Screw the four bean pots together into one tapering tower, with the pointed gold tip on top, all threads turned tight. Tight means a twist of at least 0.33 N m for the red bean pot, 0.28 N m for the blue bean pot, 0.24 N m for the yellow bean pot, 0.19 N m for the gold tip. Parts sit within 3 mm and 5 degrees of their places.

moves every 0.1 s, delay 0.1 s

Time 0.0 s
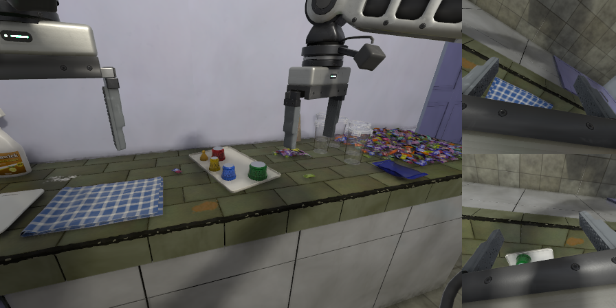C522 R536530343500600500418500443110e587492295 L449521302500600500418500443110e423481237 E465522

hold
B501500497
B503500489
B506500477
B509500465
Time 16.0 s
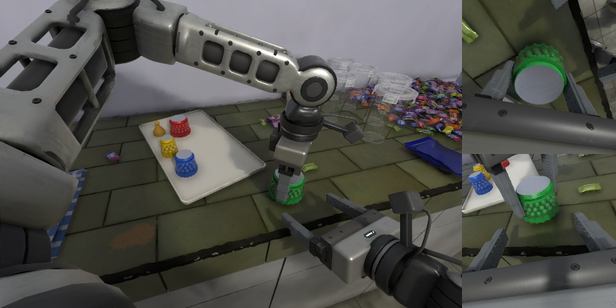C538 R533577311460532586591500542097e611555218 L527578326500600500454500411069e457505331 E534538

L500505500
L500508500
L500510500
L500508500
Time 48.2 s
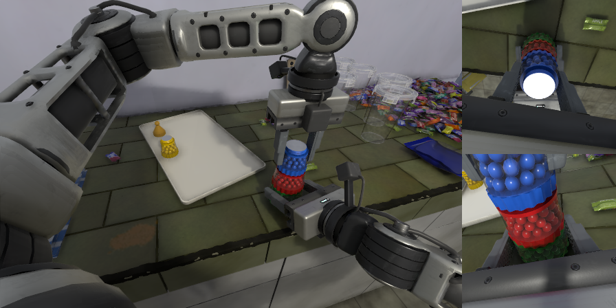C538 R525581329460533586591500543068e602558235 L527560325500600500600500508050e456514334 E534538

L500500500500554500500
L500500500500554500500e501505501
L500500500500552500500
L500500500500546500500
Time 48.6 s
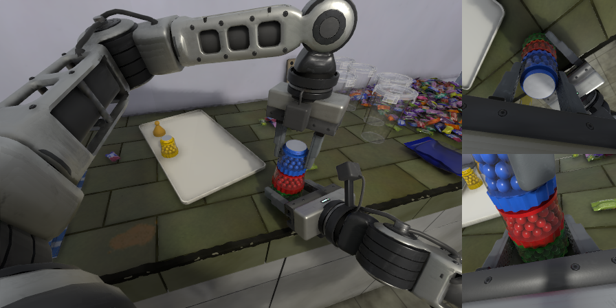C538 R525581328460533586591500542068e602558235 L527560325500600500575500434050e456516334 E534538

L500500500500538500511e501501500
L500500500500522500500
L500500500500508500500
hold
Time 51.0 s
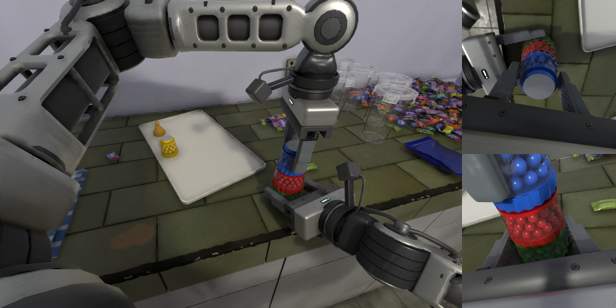C538 R525581328460533586591500543068e602558235 L527560325500600500492500600056e455509332 E534538

L500500500500500500495
hold
L500500500500500500495
hold
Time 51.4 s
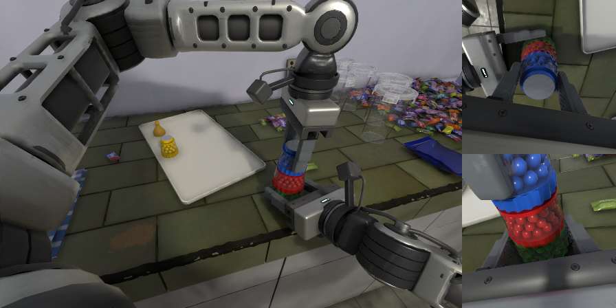C538 R525581328460532586590500543068e602558235 L527560325500600500491500600051e455509332 E534538

L500500500500503500500
L500500500500514500500
L500500500500527500495
L500500500500538500500e500503501
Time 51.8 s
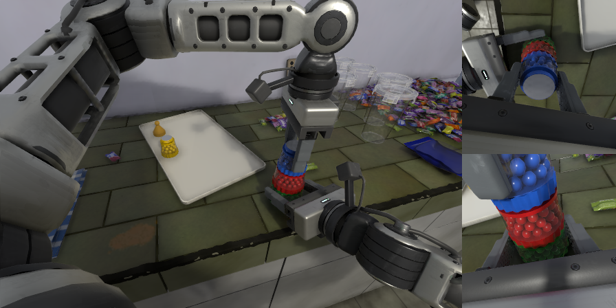C538 R525581328460532586591500542068e602558235 L527560325500600500500500600050e455509332 E534538

L500500500500545500500
L500500500500548500500
L500500499500548500500
L500500499500548500500e499504501
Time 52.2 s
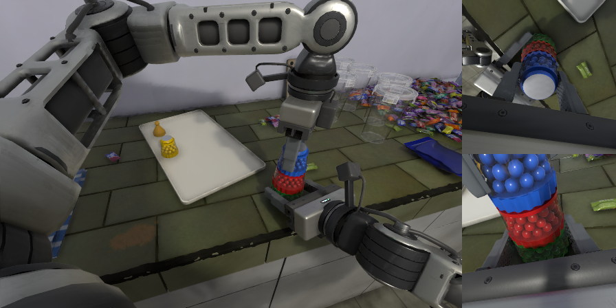C538 R525581328460532586591500542068e602558235 L527561325500600500559500581050e455512333 E534538

L500500499499549500500
L500500500499549501500
L500500500500549500500e501504501
L500500500500548500500
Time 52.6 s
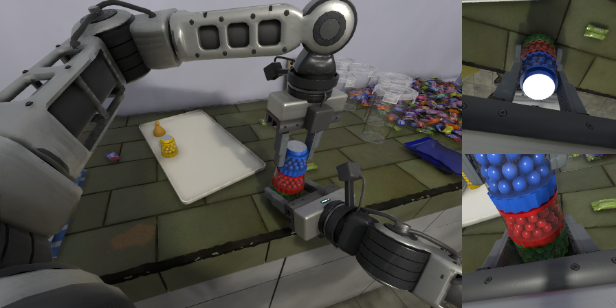C538 R525581328460533586591500542068e602558234 L527561325500600500598500521050e456514333 E534538

L499500499500548501500
L499500499500549501500e500505501
L500500500500548501500
L500500500499542501500
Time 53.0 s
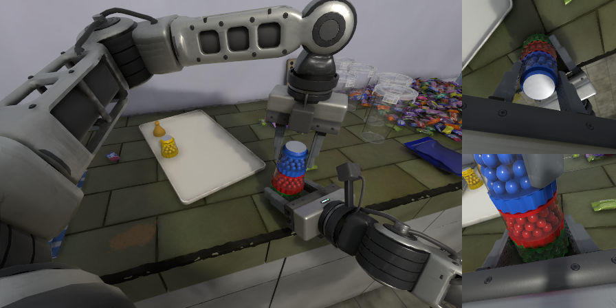C538 R525581328460532586590500543068e602558234 L527561325500600501587500451050e456516334 E534538

L499500500500535501500e500500500
L499500500500527500500
L499500500500520500500
L499500500500512501500
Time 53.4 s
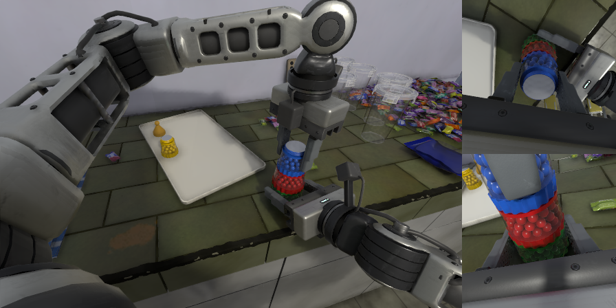C538 R525581329461532586591499541068e602558235 L527561325500600500551500414050e456517334 E534538

hold
hold
L499500499500503500514
hold
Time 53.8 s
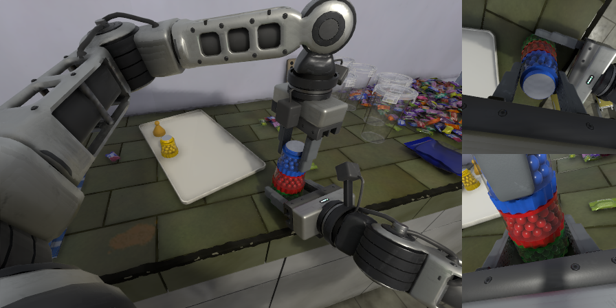C538 R526581329462533587592499540068e601559235 L527561325500600500544500410050e456517334 E534538

L500500500
hold
hold
hold
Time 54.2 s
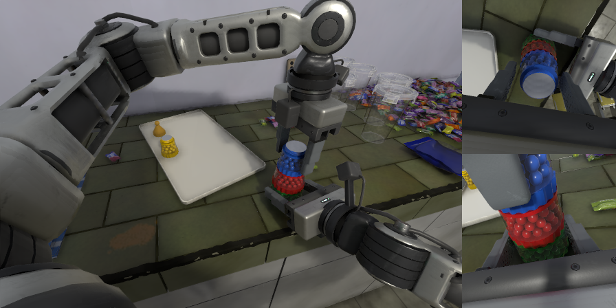C538 R525581328460533586590500543068e602557235 L527561325500600500542500409064e456517334 E534538

L500493500
L500486500500497500500
L500479500500486500500
L499474501500473500500
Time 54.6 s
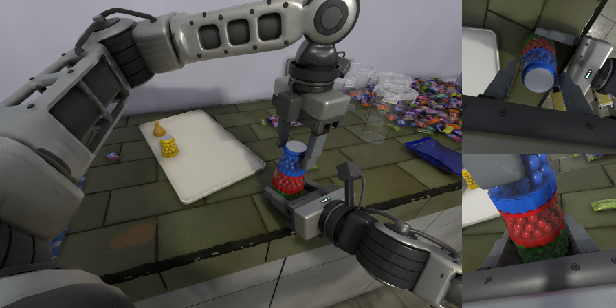C538 R525581328460533586591500542068e602558235 L527557325500600500546500411064e456516334 E534538

L492473505500460501500e494482496
L483475509500451501495e485483496
L475483513500447500500e476490497
L470492516500447500500e470496497
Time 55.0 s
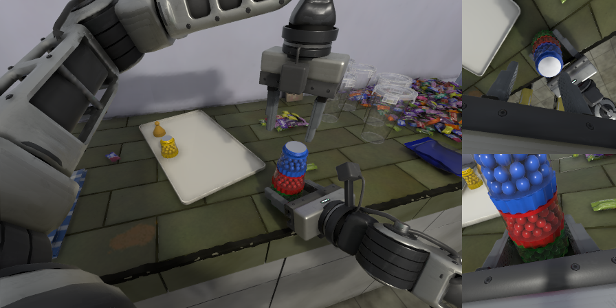C538 R525581328460533586591500542068e602558235 L522546328500600500589500455059e453510332 E534538

L467497518500447500500e467498496
L467499518500446500500
L467502517500446501500
L468504517500447501497
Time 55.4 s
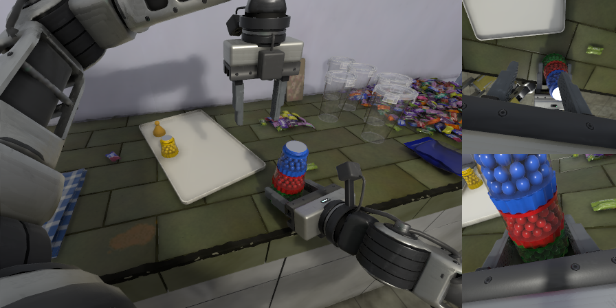C538 R525581328460533586591500543068e602558235 L508545336500600500594500533059e440509331 E534538

L468506518500447500500e472504493
L468508517500446500500e473504492
L469510516500446500500e475506492
L469511517500447501500e476508492
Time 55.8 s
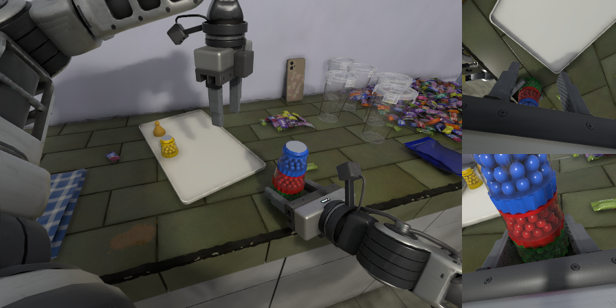C538 R525581328460533586591500543068e602558235 L494548343500600500541500591056e427511328 E534538

L469513517500447501500e477508491
L470515516500446500500
L471516516500446500500
L471516516500447500500
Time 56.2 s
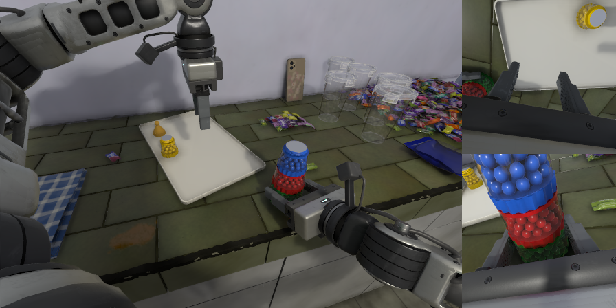C538 R525581328460533586590500543068e602557235 L481554350500600500463500593056e417515324 E534538

L471517515501447500500
L471517515500446501500
L472517515500446501500
L473516515500447500500
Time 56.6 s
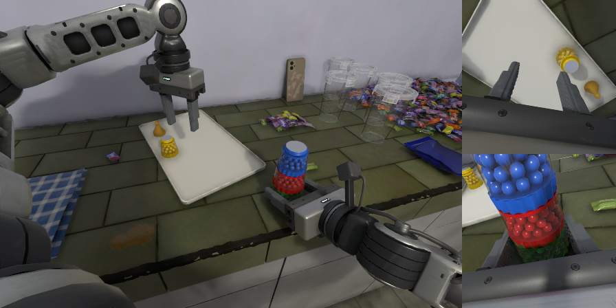C538 R525581328460533586590500543068e602558235 L468561357500600500407500537056e409520321 E534538

L476514513500447500500e490503492
L481511510500448500500
L487507507501455500500
L491506505501466500500
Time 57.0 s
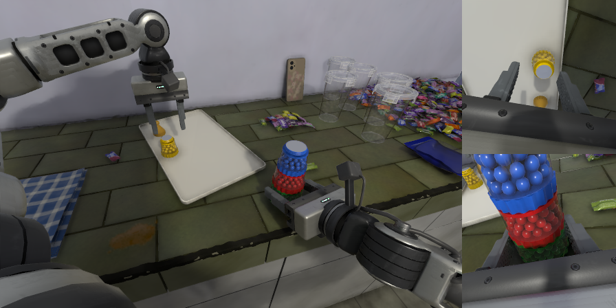C538 R525581328460533586591500543068e602557235 L459566362500600500408500461056e404523317 E534538

L495503503500481500500
L498501501
hold
hold
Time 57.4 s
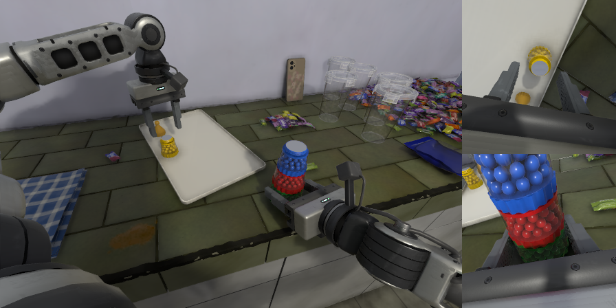C538 R525581328460533586591500543068e602557235 L457568364500600500420500440056e403524316 E534538

L499505500
L498511501
L498518501
L498522501501500500495
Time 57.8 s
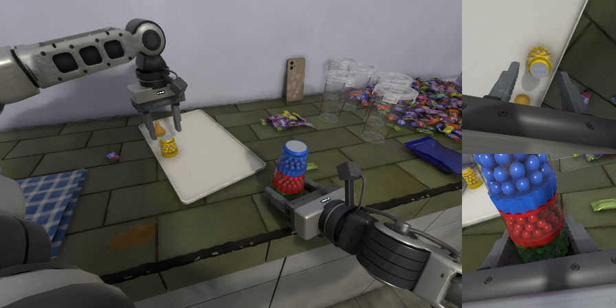C538 R525581328460533586591500543068e602557235 L456571364500600500420500441056e403524316 E534538

L498521500
L499518500500500500496
L500513500
L500508500
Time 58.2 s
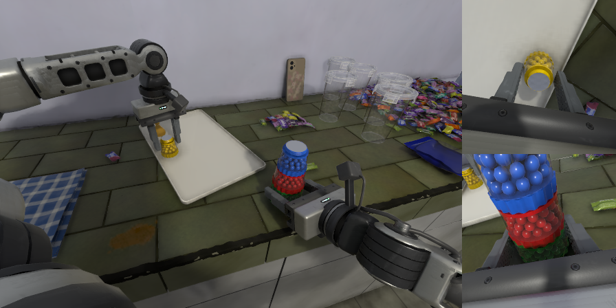C538 R525581328460533586591500543068e602557235 L456579364500600500420500441047e402526316 E534538

hold
L500501500
L500500500500500500495
hold
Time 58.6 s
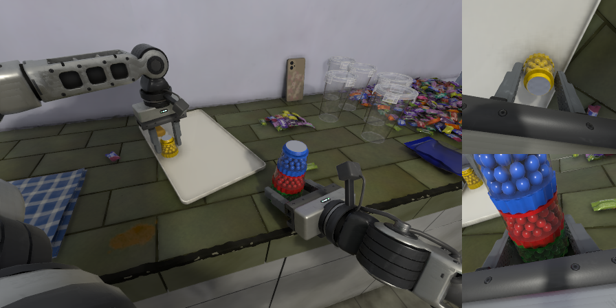C538 R525581328460533586591500543068e602557235 L456581364500600500420500441042e402527316 E534538

L500500500500500500495
hold
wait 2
L500491500500500500495
L501481500500499500500
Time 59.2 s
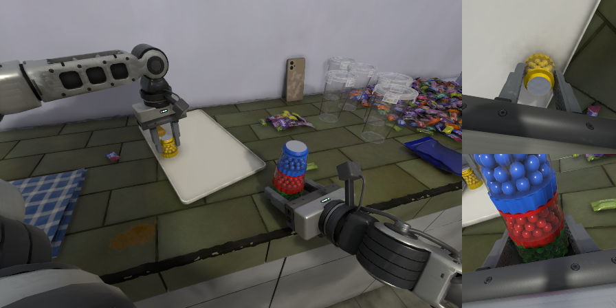C538 R525581328460533586591500543068e602557235 L456581364500600500420500441040e402527316 E534538

L504471498500496500500
L508465496500492500500
L518463490500490500500
L528464485500490500500e513484509
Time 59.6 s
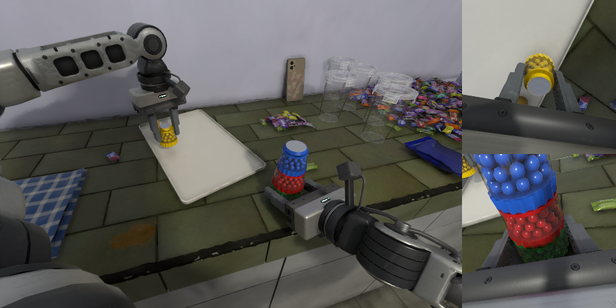C538 R525581328460533586591500543068e602557235 L457569363500600500423500436040e403525316 E534538

L534466482500491500500
L535467481500490500500
L535468481499490500500
L536469481499490500500
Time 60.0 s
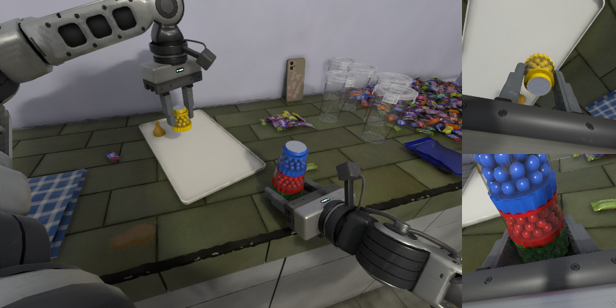C538 R525581328460533586591500542068e602558235 L471554356500600501434500425040e410518321 E534538

L538473480500490500500
L541478478500491499500e528478508
L543484477500491499500e530478507
L544488477500490500500e533479506
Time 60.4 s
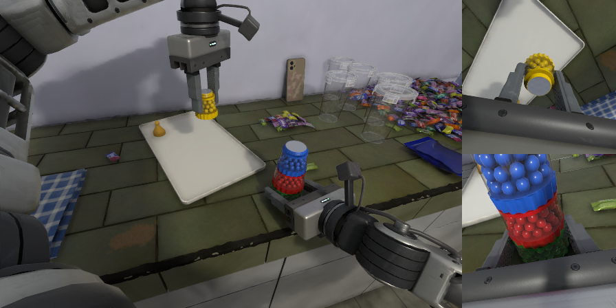C538 R525581328460533586591500542068e602558235 L487543347500600500445500416040e422509325 E534538

L545493476500490500500
L545496476500490499500
L544498476500490499500
L543500477500490500500
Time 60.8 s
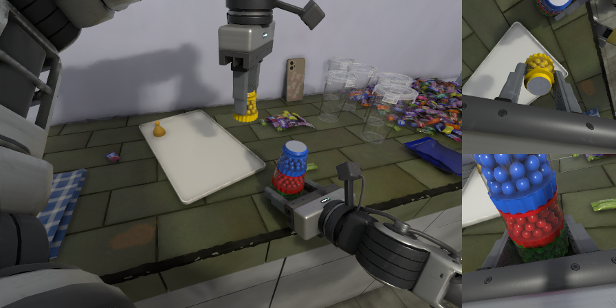C538 R525581328460533586591500542068e602558235 L507539336500600501459500409040e437501328 E534538

L537501480500491500500e533487497
L530500484500491499500e525483493
L522499489500490499500e518485493
L515500492500491499500e513490495
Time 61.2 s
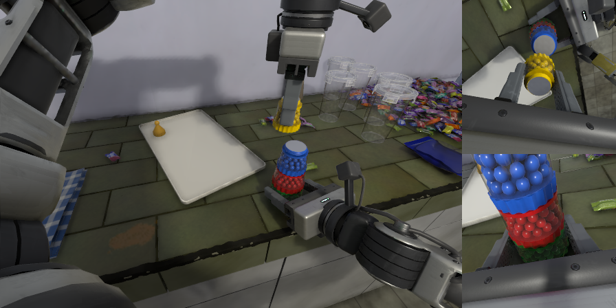C538 R525581328460533586591500542068e602558235 L523539327499600500472500404040e452495326 E534538

L507500496500494500500
L502499499500498500500
hold
hold
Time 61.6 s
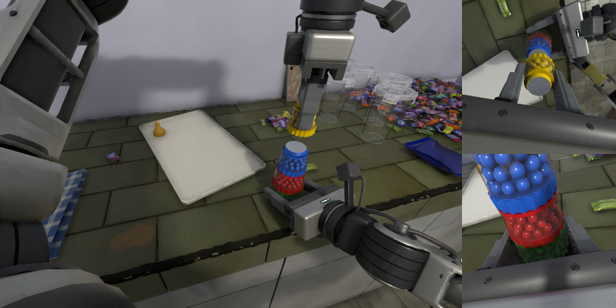C538 R525581328460533586591500542068e602558235 L527539325500600500481500402040e455493325 E534538

hold
L500506500
L500513501e498502501
L500517501e498501500
L500516500e498500500
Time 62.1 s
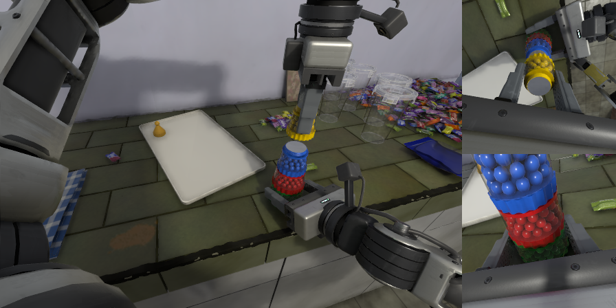C538 R525581328460533586591500543068e602558235 L527542325500600500481500402040e455493325 E534538

L500514500e498500500
L500512501e499500500
L500508500e499500500
L500505500e499500500
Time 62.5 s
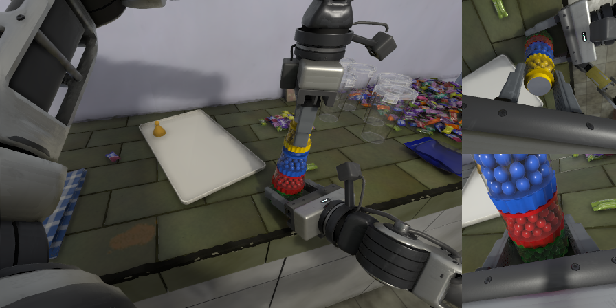C538 R525581328460533586591500542068e602558235 L527548325500600500481500402040e455493325 E534538

Le499500500
hold
hold
L500503500500515500500
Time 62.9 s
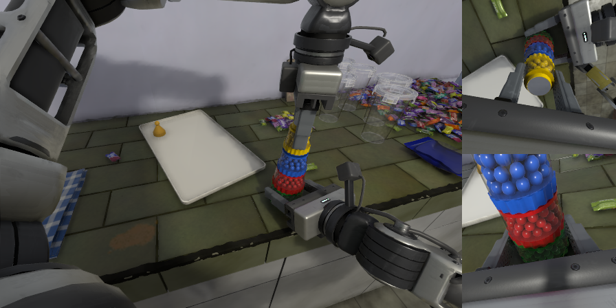C538 R525581329460533586591500542068e602558235 L527549325500600500481500402040e455493325 E534538

L500503500500531500500
L500503500500543500500
L500503499500551500500e500509505
L500503499500554500500
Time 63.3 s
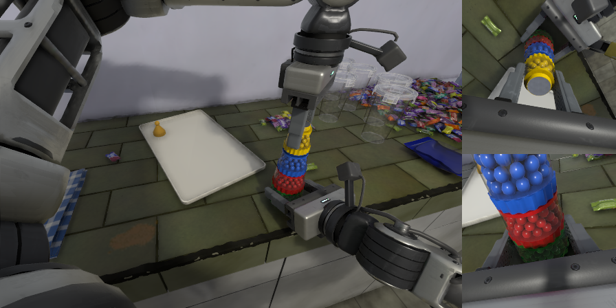C538 R525581328460533586591500542068e602558235 L527549325500600500437500422040e455496327 E534538

L500503499500554500500
L500503500499554500500e500510504
L500503500499555500500
L500502499500555500500
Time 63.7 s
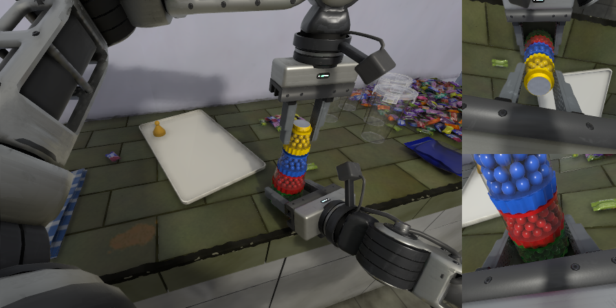C538 R525581328460533586591500542068e602557235 L527549325500600500400500491040e455499328 E534538

L499502499500554500500e500509504
L499502500500554500500
L499502500500555500500
L500502500500555501500e502508503
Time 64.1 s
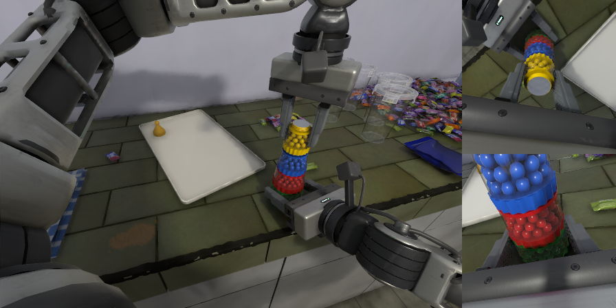C538 R525581328460533586591499542068e602557235 L527549325501600500424500565040e455503330 E534538

L500502500500554501500
L499502500500554500500
L499502500500555500500e501508503
L499502500500555501500
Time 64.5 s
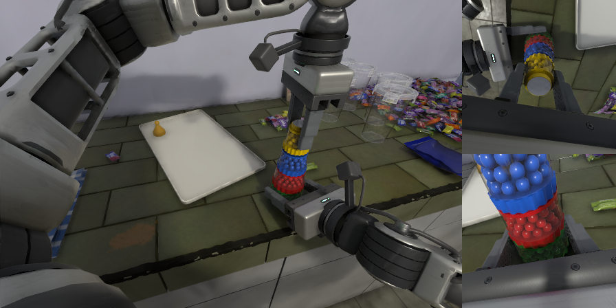C538 R525581328460533586591499542068e602557235 L527549325501600500494500600040e456507331 E534538

L500502500500554501500
L499502501500554500500e502507502
L499502500500554500500
L499502500500554500500
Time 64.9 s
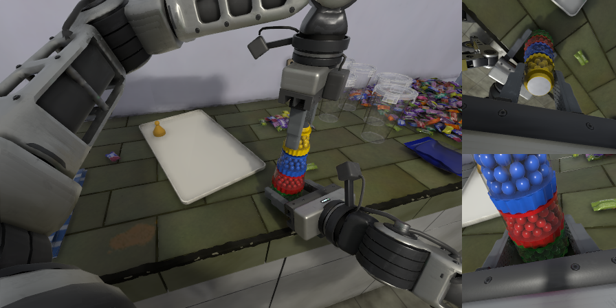C538 R525581328460533586591500542068e602558235 L527549325501600500568500573040e456510332 E534538

L500502501501555501500e502505501
L500502501501555501500
L500501501500554500500
L500501501500554500500e499498500
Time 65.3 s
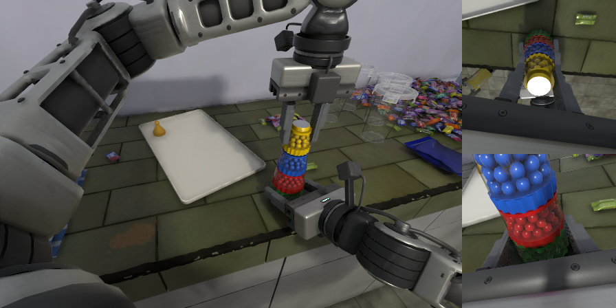C538 R525581328460533586591500542068e602557235 L527549325500600500600500502040e457512333 E534538

L500501500500554500500
L500501500500554500500e500500500
L500501500500553500500
L500501500500547500500
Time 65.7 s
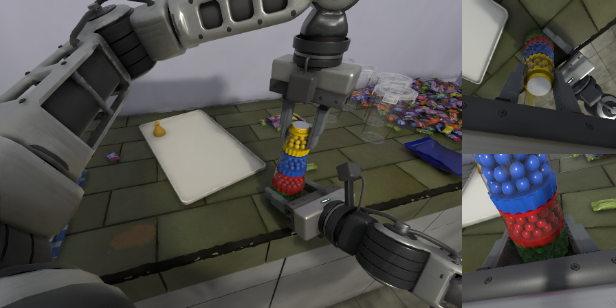C538 R525581328460532586591500542068e602558235 L527550325500600500571500429040e457512333 E534538

L500501500500538500511
L500501500500522500500
hold
hold
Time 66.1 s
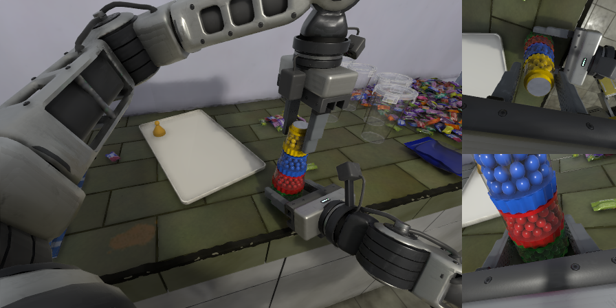C538 R525581328460533586591500542068e602558235 L527550325500600500532500405051e458515333 E534538

L500500500500497500500
L500500500500485500500e498495499
L500500500500470500500
L500500500500458500500
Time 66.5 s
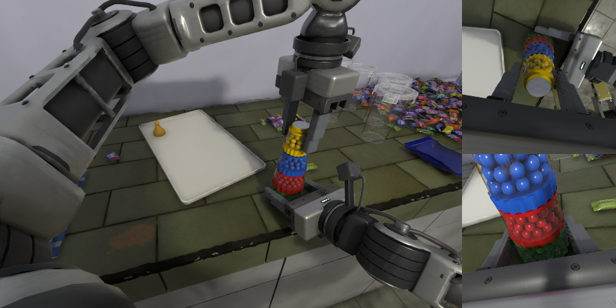C538 R525581328460533586591500543068e602558235 L527550325500600500547500411051e458514333 E534538

L500500500500451500500
L500500500500448500500e497492498
L500500500500447500500
L500499500500446500500
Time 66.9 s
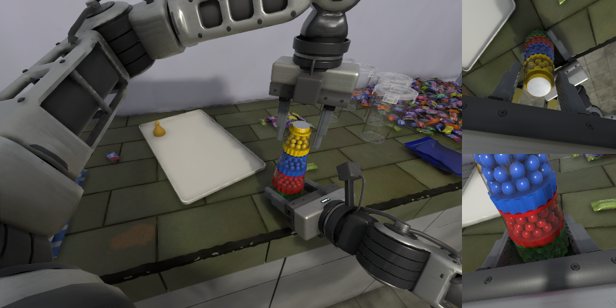C538 R525581328460533586591500543068e602558235 L527550325500600500594500465051e457512333 E534538

L500500500500447500500e498493498
L500500500500447500500
L500500500500447500500
L500500500500447500500e498493498
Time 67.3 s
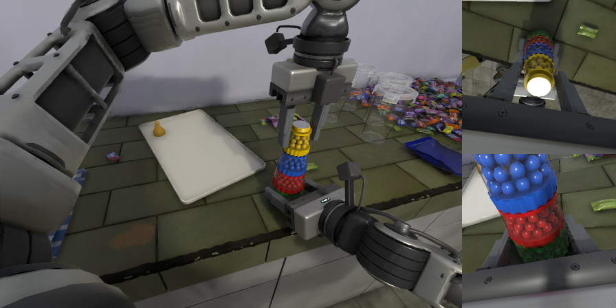C538 R525581328460533586591500542068e602558235 L527550325500600500590500543051e456509332 E534538

L500500500500447500495
L500500500500447500500
L500500500500448500500e498492497
L500500500500454500500
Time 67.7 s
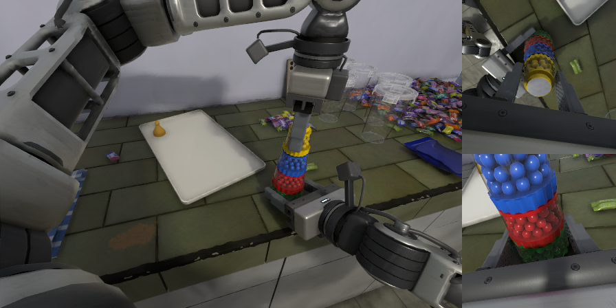C538 R525581328460533586591500543068e602558235 L527550325500600500533500594046e456506331 E534538

L500500500500463500500
L500500500500478500500
hold
hold
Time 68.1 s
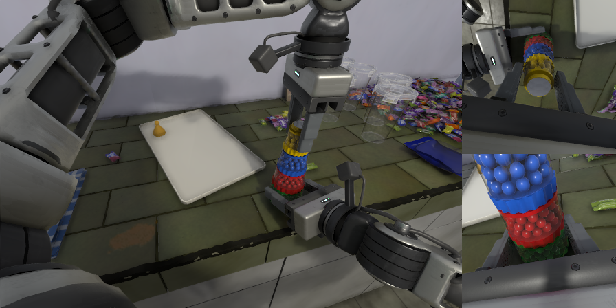C538 R525581328460533586591500543068e602558235 L527550325500600500488500599046e456504330 E534538

L500500500500500500495
hold
hold
L500500500500500500495
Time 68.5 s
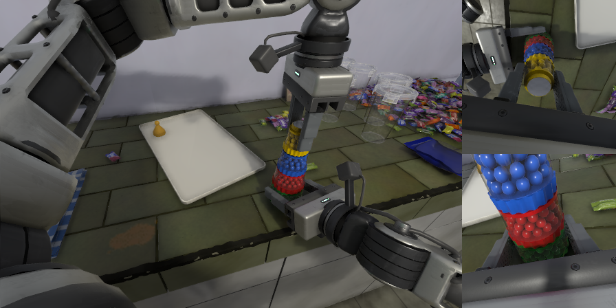C538 R525581328460533586591500543068e602557235 L527550325500600500488500599042e456504330 E534538

hold
L500500500500500500495
L500500500500503500500
L500500500500514500500
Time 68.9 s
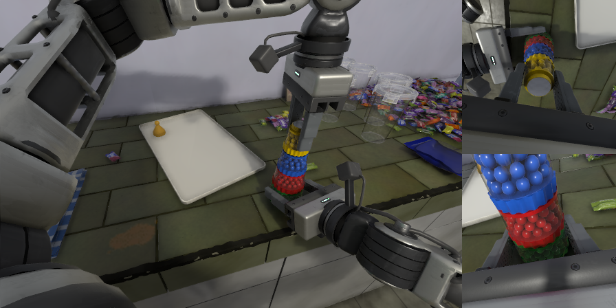C538 R525581328460533586591500543068e602557235 L527550325500600500488500599040e456504330 E534538

L499500500500527500500e499502501
L499500500500538500500
L500500500500545500500
R500500500 L500501500500548500500e501506502
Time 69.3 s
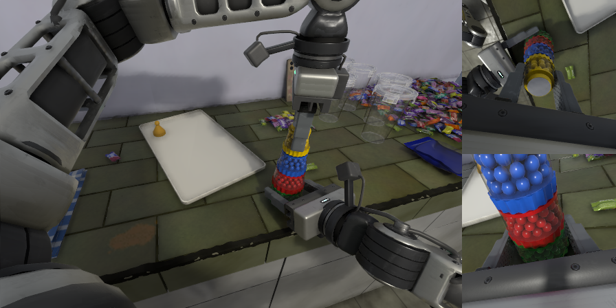C538 R525581328460533586591500542068e602558235 L527550325500600500532500595040e455505331 E534538

L500500500500548500500
L500500500500548500500
L500500500500549500500e501506502
L500500500500549500500
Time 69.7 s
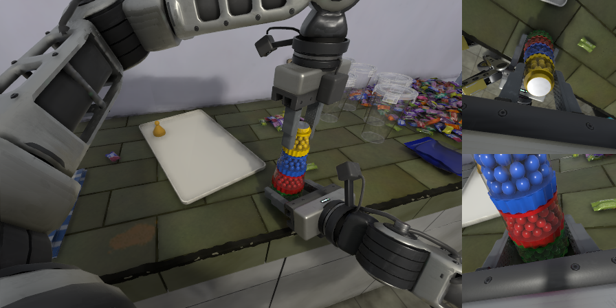C538 R525581328460533586591500542068e602558235 L527550325500600500587500550040e456508332 E534538

L500500500500548500500
L500500500500548500500e501505501
L500500500500549500500
L500500500500549500500
